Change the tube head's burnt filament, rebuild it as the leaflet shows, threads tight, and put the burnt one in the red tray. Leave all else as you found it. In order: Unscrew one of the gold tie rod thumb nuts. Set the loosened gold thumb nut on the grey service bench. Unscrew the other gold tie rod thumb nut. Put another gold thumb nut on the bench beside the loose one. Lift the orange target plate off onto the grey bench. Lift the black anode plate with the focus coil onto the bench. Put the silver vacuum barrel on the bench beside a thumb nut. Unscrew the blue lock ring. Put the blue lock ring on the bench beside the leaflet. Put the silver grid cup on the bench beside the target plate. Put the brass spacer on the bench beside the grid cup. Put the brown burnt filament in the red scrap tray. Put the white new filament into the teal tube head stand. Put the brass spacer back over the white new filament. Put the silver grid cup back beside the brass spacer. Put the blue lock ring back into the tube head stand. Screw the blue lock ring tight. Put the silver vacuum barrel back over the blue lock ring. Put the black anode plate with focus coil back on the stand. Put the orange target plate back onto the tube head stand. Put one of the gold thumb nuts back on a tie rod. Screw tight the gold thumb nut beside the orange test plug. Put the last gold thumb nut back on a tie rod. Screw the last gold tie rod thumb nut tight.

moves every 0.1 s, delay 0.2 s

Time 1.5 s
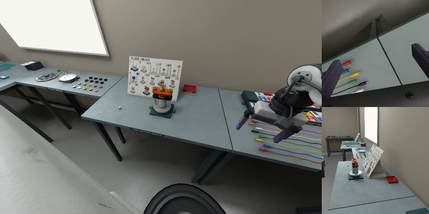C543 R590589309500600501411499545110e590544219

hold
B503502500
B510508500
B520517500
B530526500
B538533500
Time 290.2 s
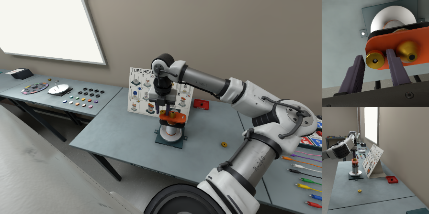C543 R501594339500600500600500502035e579553295

R500500500499440500500e499502502
R500500500499440500500e499498500
R500500500500440500500e500504502
R500500500500440500500e501499499
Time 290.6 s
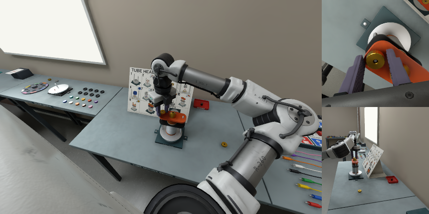C543 R501594339500600499567500575035e579553295

R500500500500440500500e500500500
R500500500500440500500e499495498
R500500500500440500500e500502501
R500500500500440500500e500498499
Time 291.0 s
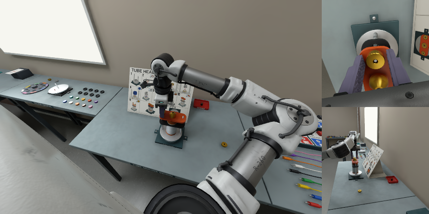C543 R501594339500600500500500600035e579553295

R500500500499440500500e500503502
R500500500499440500500e500498499
R500500500500440500500e500505502
R500500500500440500500e500499499
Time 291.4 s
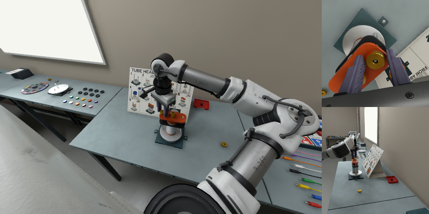C543 R501594339500600500427500568035e579553295

R500500500500440500500e499503502
R500500500500440499500e500497499
R500500500500440500500e500506503
R500500500500452500500
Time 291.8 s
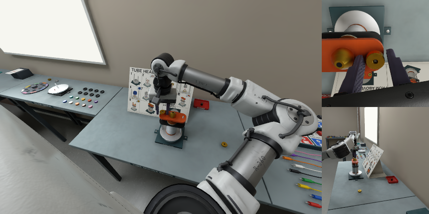C543 R501594339500600500402500482035e579554296

R500500500499474500500
hold
hold
R500500500500500500500
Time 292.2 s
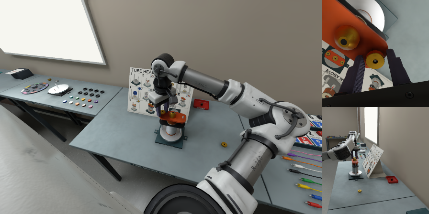C543 R501594339500600500425500434035e579557297

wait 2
R500500500500501500465
R500500500500503500500
R501500500500505500500
R501500500500510500500
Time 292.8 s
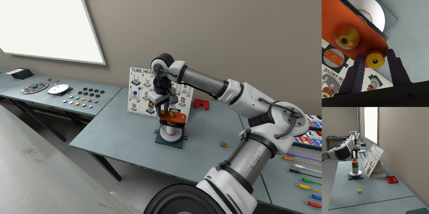C543 R501594339500600500425500434035e579557297

R500500500500527500500
R500500500501546500500
R500500500501557500500e498473487
R500500500500559500500
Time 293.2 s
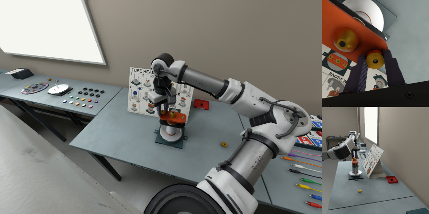C543 R501594339500600500414500448026e579555296

R500500500500559500500e498482492
R500500500500560500500e499491496
R500500500500560500500e500501501
R500500500500560500500e499496498
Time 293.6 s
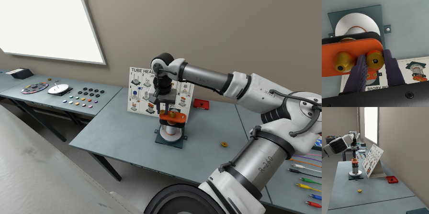C543 R501594339500600500403500525026e578545292

R500500500501559500500e500501500
R500500500501560500500e500499499
R500500500500560500500e501503501
R500500500500560500500e501502501
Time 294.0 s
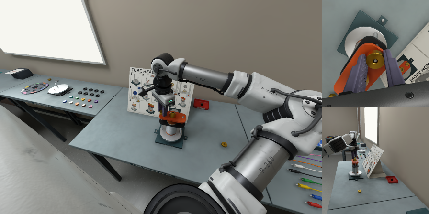C543 R501594339500600500452500588026e578544291

R500500500501559500500e500500500
R500500500501560500500e500499499
R500500500501560500500e499497498
R500500500500560500500e500502501
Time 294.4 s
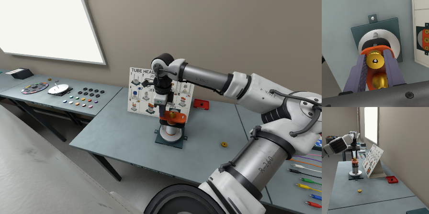C543 R501594339500600500541500591026e578545291

R500500500500559499500e500499500
R500501500500560499500e500502502
R500501500501560500500e499497499
R500501500501560499500e500498499
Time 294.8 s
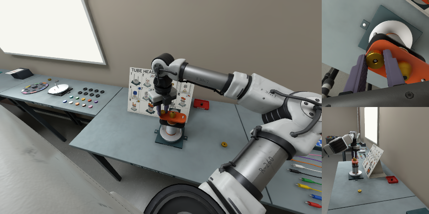C543 R501594339500600499595501532026e578545291

R500501500500560500500e500500500
R500501500500560500500e500501500
R500501500500560500500e500504502
R500501500500559500500e499498499
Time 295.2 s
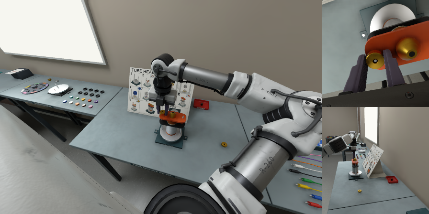C543 R501594339500600500592500461026e578545291

R500501500500559500500e500500500
R500501500500556500500e499495498
R501501500500537500500
R501501500500516500500
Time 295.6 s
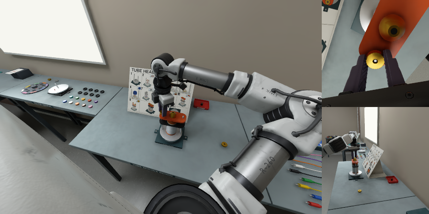C543 R501594339500600500535500406026e578544291

hold
hold
R500501500500498500510
R500501500500492500509
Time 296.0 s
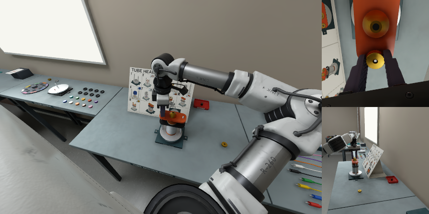C543 R501594339500600500502500400026e578543291

R500500500500474500500
R500500500500454500500e504523510
R500500500500442500500
R500501500500440500500
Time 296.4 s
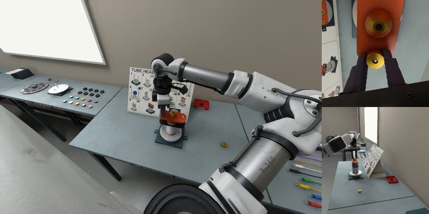C543 R501594339500600500524500403028e578547292

R500500500500440500500e500511506
R500500500500440500500
R500500500500440500500e499498500
R500500500500440500500e499498500
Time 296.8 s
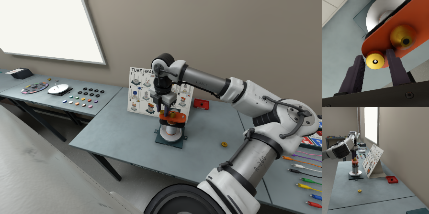C543 R501594339500600500588500452035e579554295

R500499500500441499500e499493498
R500500500500440500500e500502501
R500501500499440500500e500498499
R500500500499440500500e500502501
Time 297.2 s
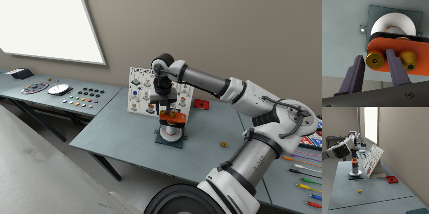C543 R501594339500600500598500522035e579553295

R500499500500441500500e500500500
R500500500500440500500e500502501
R500500500500440500500e500498499
R500500500499440500500e500502501
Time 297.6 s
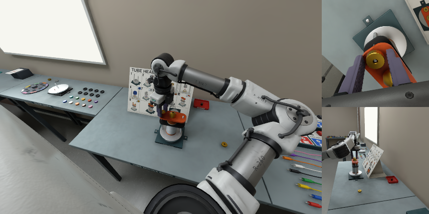C543 R501594339500600500542500591035e579554295

R500500500499440500500e500499500
R500500500500440500500e500496498
R500500500500440500500e500498499
R500500500500440500500e500499499
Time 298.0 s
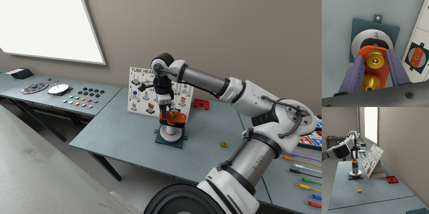C543 R501594339500600500461500592035e579553295

R500500500499440500500e500502501
R500500500499441500500e500499500
R500499500500441500500e500502501
R500500500500444500500e500502501
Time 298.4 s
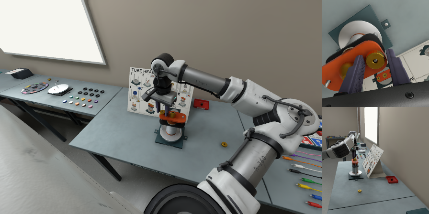C543 R501594339500600500410500543035e579553295

R500500500500463500500
R500500500500484500500
hold
hold
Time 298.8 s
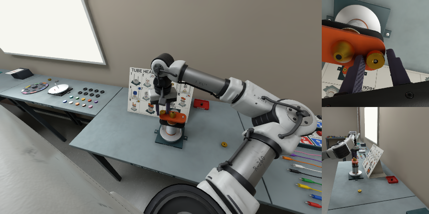C543 R501594339500600500404500472035e579554296

hold
R500500500500501500465
R500500500500502500500
R500500500500505500500
R500500500500510500500e499492497
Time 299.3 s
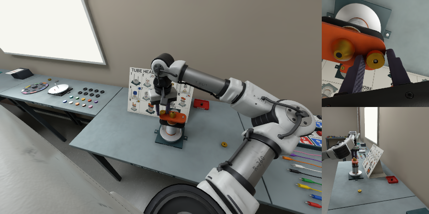C543 R501594339500600500404500473035e579554296

R500500500500525500500
R500500500500542500500
R500500500500552500500
R500500500500555500500e498484493
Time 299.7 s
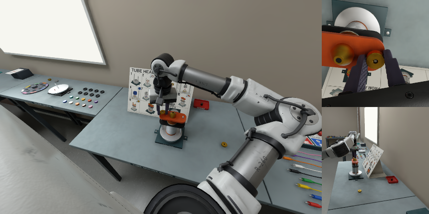C543 R501594339500600500400500495027e579552295

R500500500500555500500e498491496
R500500500500555500500e499499500
R500500500500555500500e500499499
R500500500501555500500e500500500
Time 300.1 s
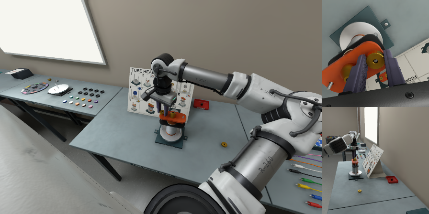C543 R501594339500600500430500572027e578545292

R500500500501555500500e500498499
R500500500500555500500e500500500
R501500500500555500500e500499499
R501500500501554500500e500501500
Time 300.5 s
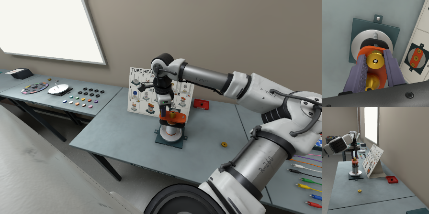C543 R501594339500600500489500599027e578545292

R501500500501555500500e499498499
R500500500501555499500e500500500
R500500500500555499500e499498500
R500500500500555500500e501504502
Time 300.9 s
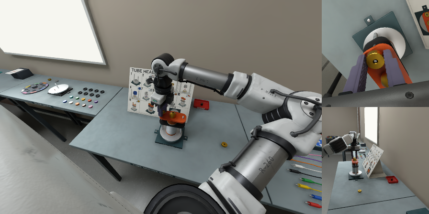C543 R501594339500600500568501574027e578545291

R500500500501555500500e500498499
R500500500501553500500e501504501
R500500500500542500500
R500500500500530500500e499498499
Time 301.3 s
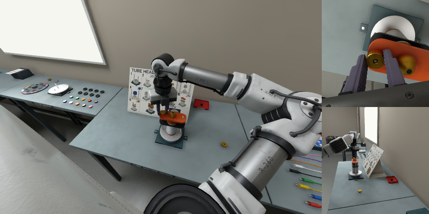C543 R501594339499600500600501508027e578545292

R500500500500523499500
R500500500500522499500e500501501
R500500500500522500500e501507504
R500500500500522500500
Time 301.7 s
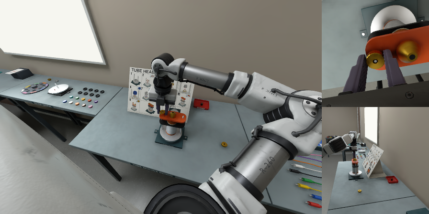C543 R501594339500600500596500471027e578544291

R500500500500522500500
R500500500500522500500e499494497
R500500500500522500500e501507503
R500500500500521500500e501509504
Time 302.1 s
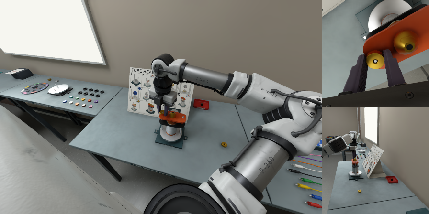C543 R501594339500600500585500447027e578545291

R500500500500516500500
R500500500500511500500
R500500500500508500500
R500500500500508500500
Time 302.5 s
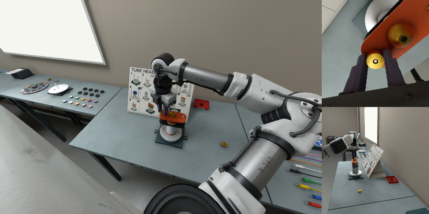C543 R501594339500600500568500427026e578546292

R500500500500508500500
R500500500500498500500
hold
hold
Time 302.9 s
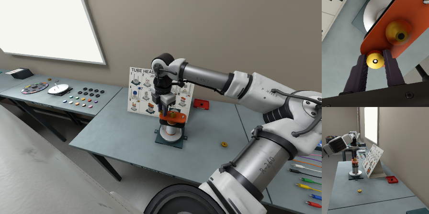C543 R501594339499600500563500422026e578545291

hold
hold
R500500500500499500512
hold
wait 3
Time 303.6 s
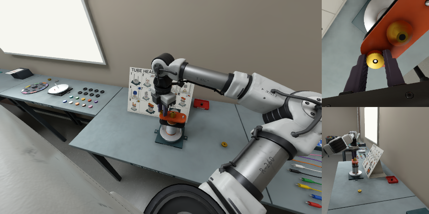C543 R501594339499600500565500424026e578545291

hold
R500496500
R500487500
R504480499500499500500
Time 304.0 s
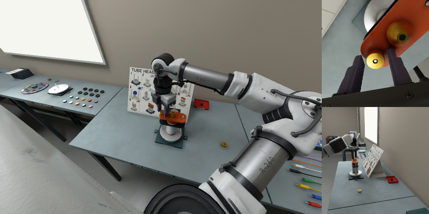C543 R501594339499600500566500425037e578545291

R514479497500495500500
R527484494500490500500
R540491491500486500500e522515475
R549497488499484500500e526522469
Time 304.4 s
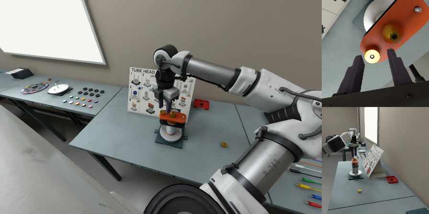C543 R504586338500600500569500427037e579543289

R554503487499483500500e525520463
R554509487500483499500e522512456
R553513487500483499500e518507454
R551517487500482500500e515506453
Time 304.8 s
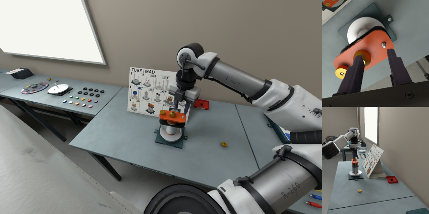C543 R526586334499600500585501447037e590551273

R551521488500482500500e512508455
R549525489500482500500e509508458
R548527489500482499500e508515463
R546529489500482499500e506515467
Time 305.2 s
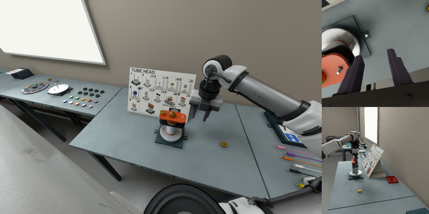C543 R545593330499600500594501466037e595553259

R545532489500483500500e504512466
R543534489500483500500e503514470
R542536490500482500500
R539537491500482499500
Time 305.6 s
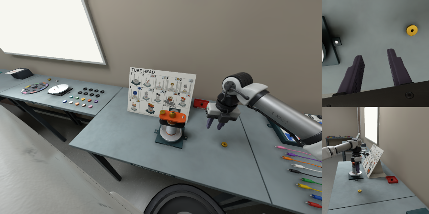C543 R565607325499600500600501492037e598560241

R536538492500483499500
R531535493500485499500
R523529495500488500500
R515521497500492500500
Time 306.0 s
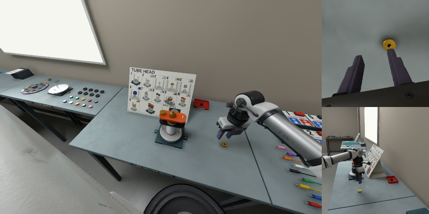C543 R579620323500600500599500514037e599568235

R508513498500496500500
R503508499
hold
R500501500
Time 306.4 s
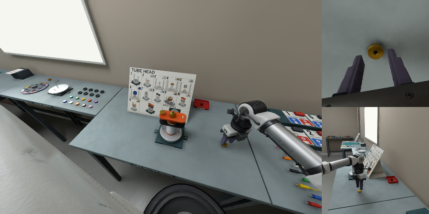C543 R584628322500600500597500523037e600574232

hold
hold
R500506500
R500512500
R499514500
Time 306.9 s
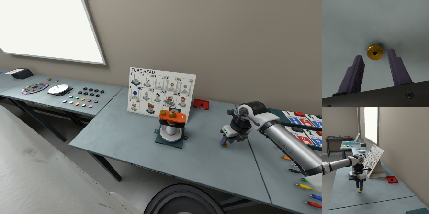C543 R584629322500600500597500523037e600574232

R499511500
R500508500
R500506500
hold
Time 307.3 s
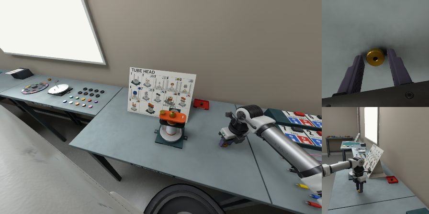C543 R584634322500600500597500523037e600576232

hold
hold
R500500500500499500462
hold
R500500500500500500500
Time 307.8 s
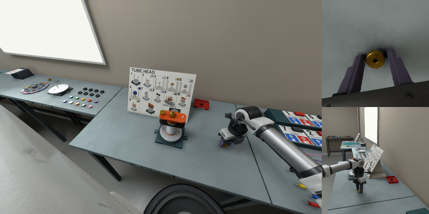C543 R584635322500600500597500523037e600577232

hold
hold
hold
hold
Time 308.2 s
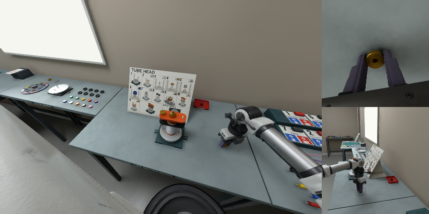C543 R584635322500600500597500524026e600577232

hold
R499495500500496500500
R497485501500488500500
R490475502500475500500
R481470504500460500500
R475468506500449500500e501492512
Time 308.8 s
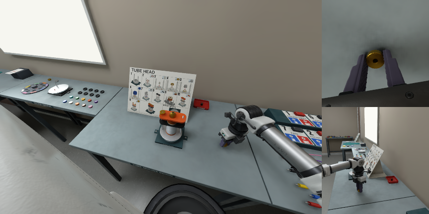C543 R584633322500600500595500530025e600576232

R471468507500445500500
R470470507499444500500
R469471507499444500500e500483518
R469471507499444500500e498476518
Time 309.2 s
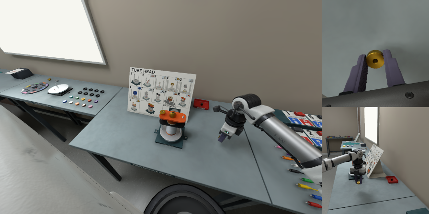C543 R573618324500600500551499586025e600570238

R468472507500445501500e497478519
R467473507500445501500e495475519
R467474508500444501500e495480522
R466474508500444500500e494480524
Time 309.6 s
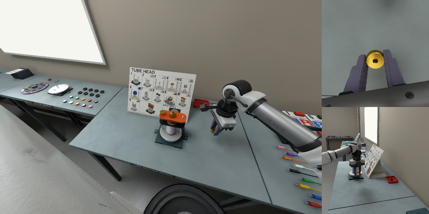C543 R560607326500600500477500597025e599562246

R466475508499444500500e494482525
R465476508499445500500e494488529
R464477508500445500500e493491530
R464479508500445500500e491488529
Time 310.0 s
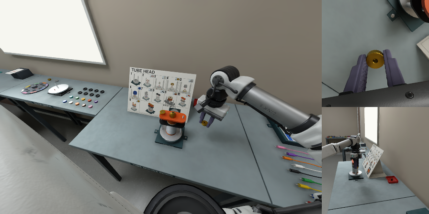C543 R547597329500600500415500553025e596554256

R463480508500444500500e490490532
R466484508499450500500e491499534
R471492507499461501500e492505531
R481499505500476501500
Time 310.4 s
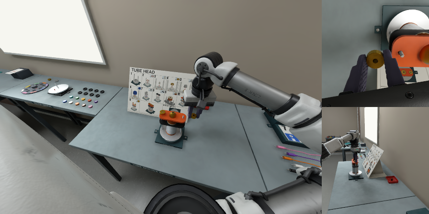C543 R534589331500600500401500489025e593551265

R491504502500489500500
R498505500
R500503500500500500500
R500501500
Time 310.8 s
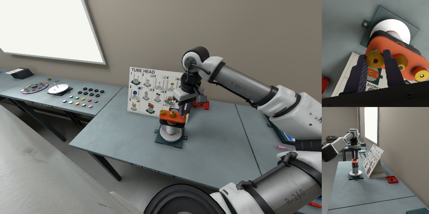C543 R525588333500600500412500452025e590553274

hold
hold
R500501500
R500503499
R500504499
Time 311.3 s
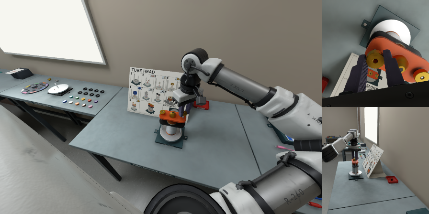C543 R525588333500600500412500452025e591553274

R501505500
R501505500
R500505500
R500506500
